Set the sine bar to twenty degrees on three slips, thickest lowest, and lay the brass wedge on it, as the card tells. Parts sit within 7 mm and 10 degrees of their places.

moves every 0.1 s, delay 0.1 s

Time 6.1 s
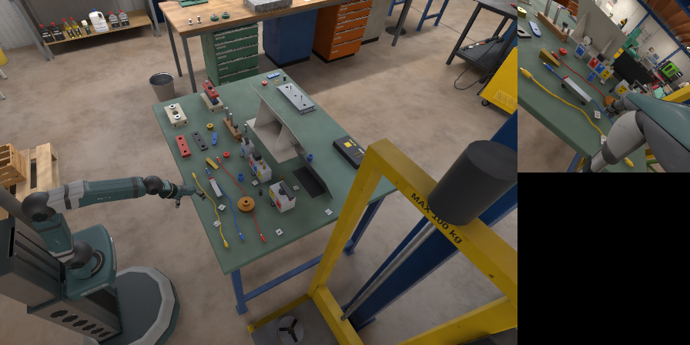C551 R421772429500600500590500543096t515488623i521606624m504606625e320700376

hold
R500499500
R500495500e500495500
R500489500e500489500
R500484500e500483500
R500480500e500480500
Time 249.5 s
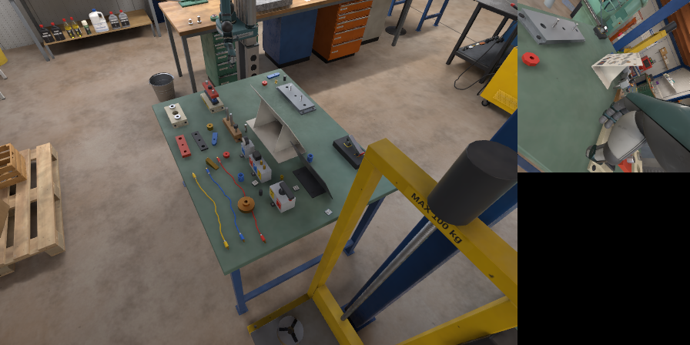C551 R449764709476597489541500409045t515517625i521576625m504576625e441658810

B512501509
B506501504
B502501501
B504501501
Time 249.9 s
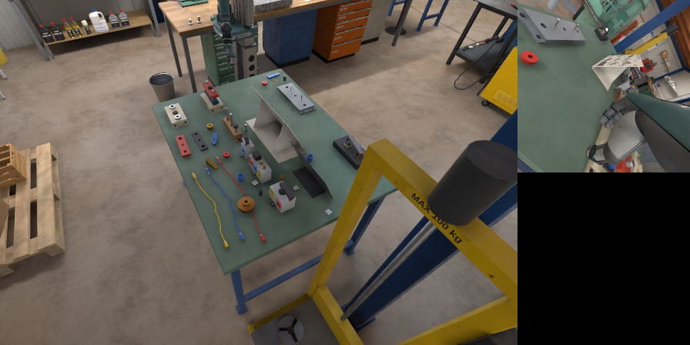C551 R448764707476597489543500410045t515517625i521576625m504576625e438658807

B509501503
R499500499 B516501501
B521500497
B526500494
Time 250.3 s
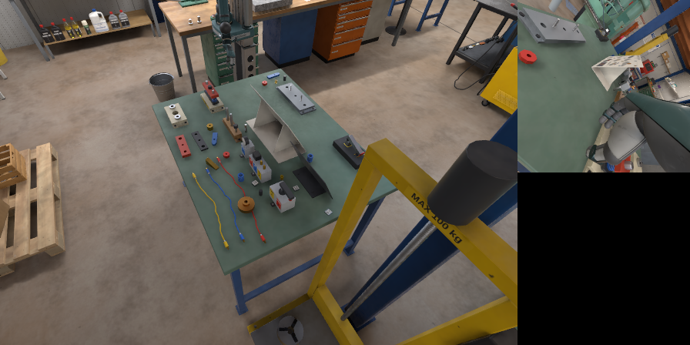C551 R447764705476596488545500411045t515517625i521576625m504576625e435658805

B531500493
B536500492
B541499491
B545499491
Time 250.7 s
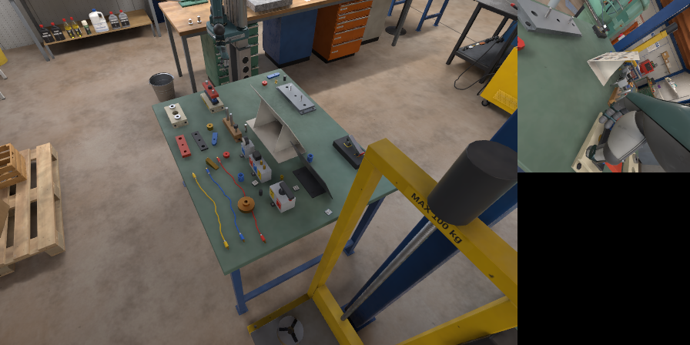C551 R436764698477596488545500411045t515517625i521576625m504576625e425658798

B550499492
B554499494
B558498494
B561498495
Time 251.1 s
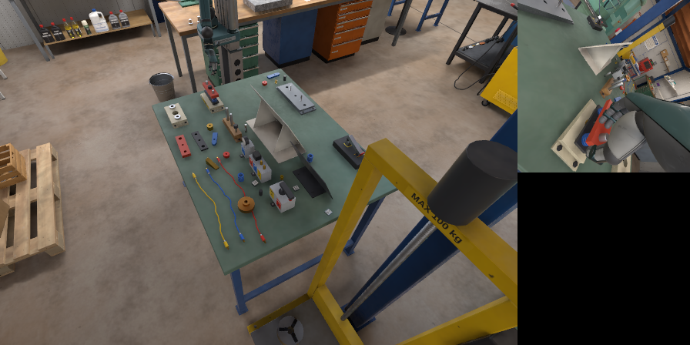C551 R414764686476596488544500410045t515517625i521576625m504576625e402658785

B564498497
B567498499
B570498500
B572499502
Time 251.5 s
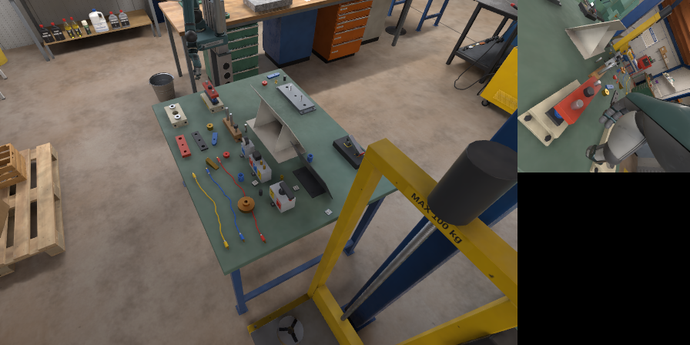C551 R392764673476596489543500410045t515517625i521576625m504576625e384658774

B574499503
B575499502
B576499502
B577499503
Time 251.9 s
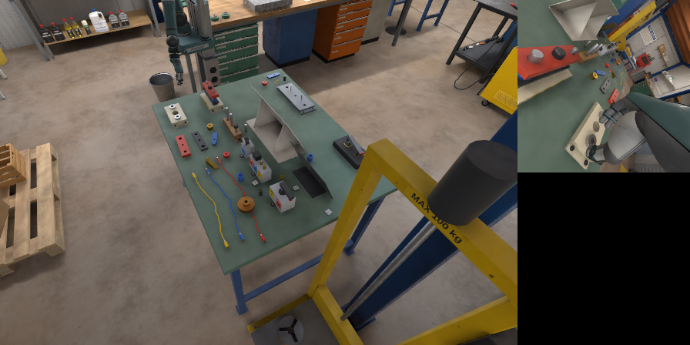C551 R365764658476597489543500410045t515517625i521576625m504576625e357658759

B578499503
B578499503
B578500503
B577500503
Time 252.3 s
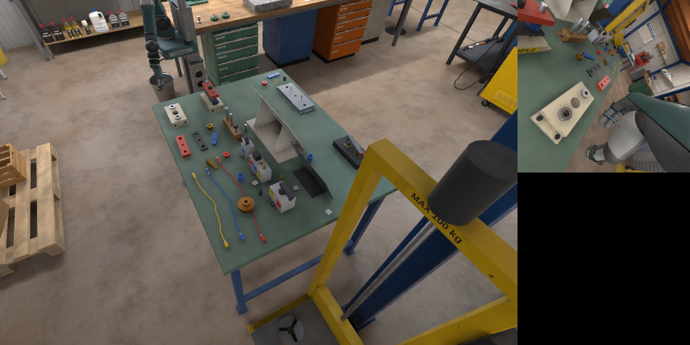C551 R337764641476597489544500410045t515517625i521576625m504576625e329658743

B575500501
B573499500
B572500501
B570500502
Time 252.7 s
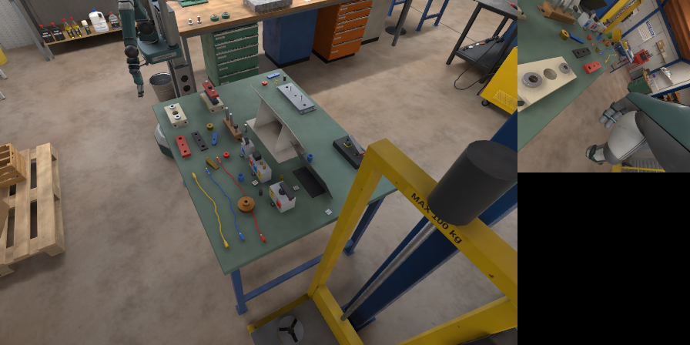C551 R310764626476597489544500410045t515517625i521576625m504576625e302658727

B567500502
B564500500
B561500501
B558500500
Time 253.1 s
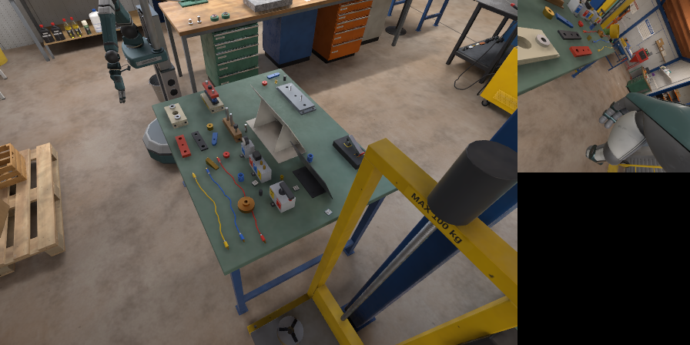C551 R287764612477597489544500410045t515517625i521576625m504576625e277658712

B554500500
B549500500
B545500500
B541500500
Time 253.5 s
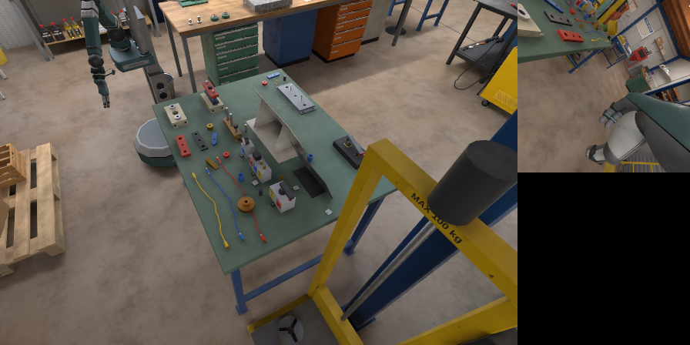C551 R268764600477597489544500410045t515517625i521576625m504576625e257658701

B536500501
B530500501
B525500500
B521500500
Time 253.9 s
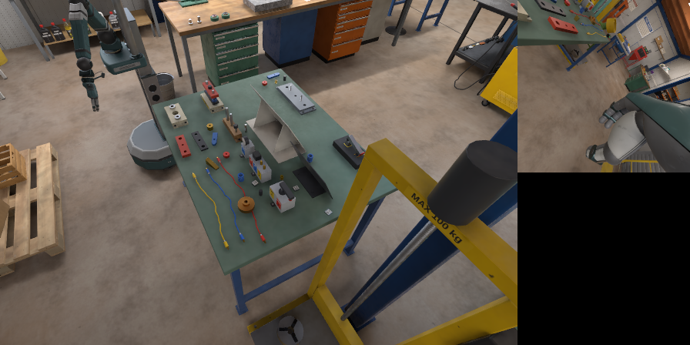C551 R255764592477597489544500410045t515517625i521576625m504576625e242658691

B516500500
B510500500
B504500499
hold
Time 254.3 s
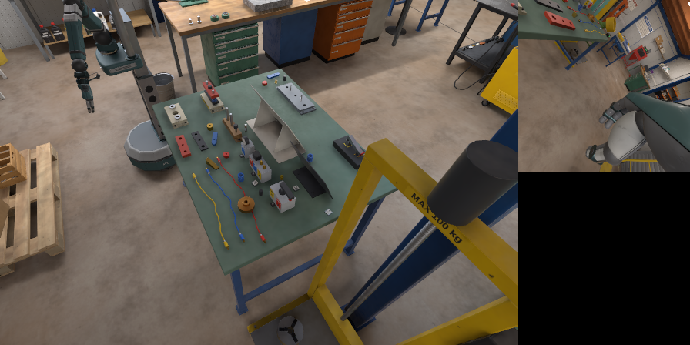C551 R251764590477597488545500410045t515517625i521576625m504576625e238658689

hold
hold
B500500500
B503500503
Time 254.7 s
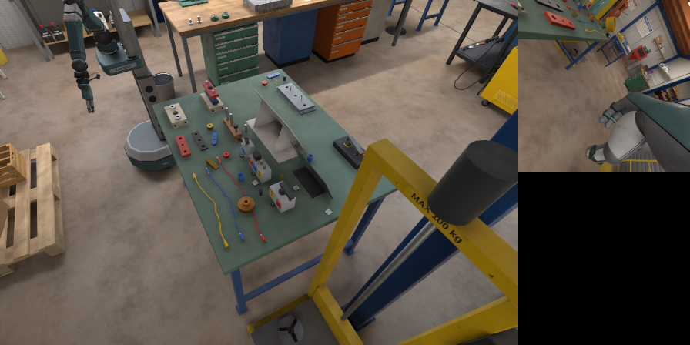C551 R251764590477597488544500410045t515517625i521576625m504576625e238658689

B508500510
B514500518
B521501527
R501500500 B528501536
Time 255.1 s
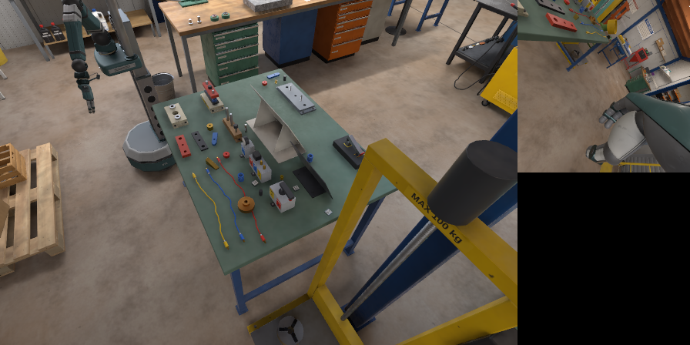C551 R252764588477597488547500412045t515517625i521576625m504576625e237658687

B535501543
B540502549
B545502556
R501500500 B550503562
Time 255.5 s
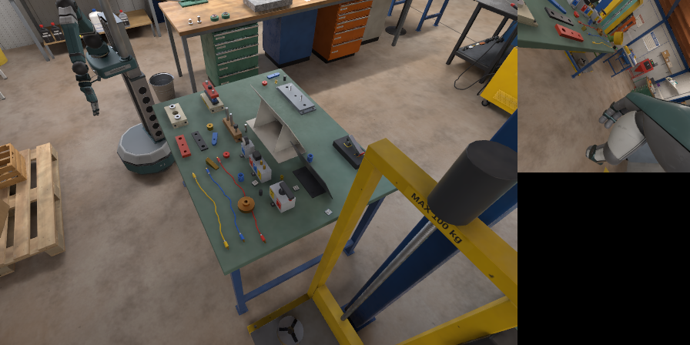C551 R262764581479597484560500420045t515517625i521576625m504576625e231658676

B555504567
B560504573
B563504575
B566505579
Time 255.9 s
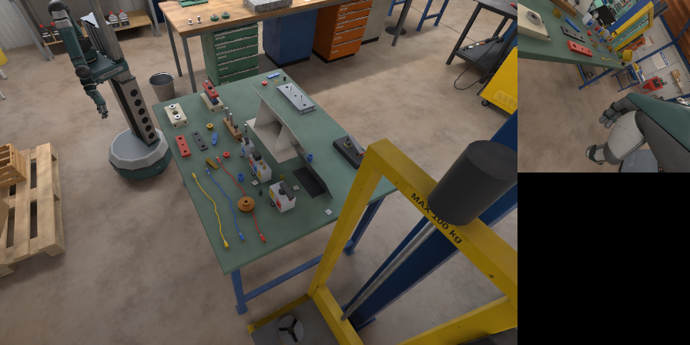C551 R274764575482597481573500432045t515517625i521576625m504576625e227658665

B568506583
R501500501 B570506584
B570506583
B571506584
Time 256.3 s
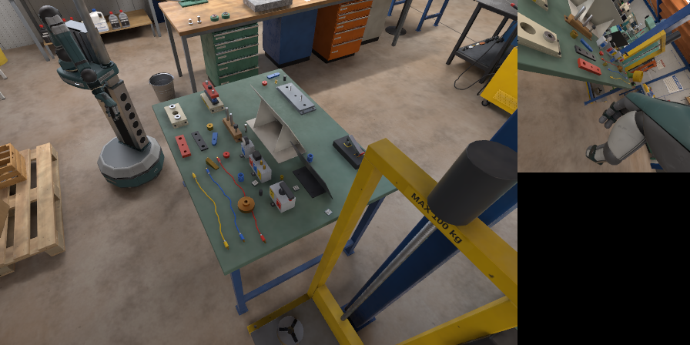C551 R294764569488597477589500455045t515517625i521576625m504576625e225658641

R501500500 B571506585
B570506584
B568506582
B566505578
